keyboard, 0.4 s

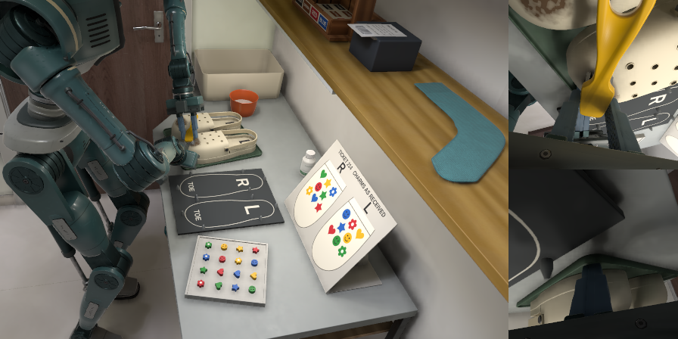R -129 850 1106, 18 72 66, -96 0 27, 0. L -129 782 1167, 21 88 -43, 95 -28 -12, 29. Base. Camera 868, 6 61 79, 99 -10 0

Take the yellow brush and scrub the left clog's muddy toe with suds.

L> x29
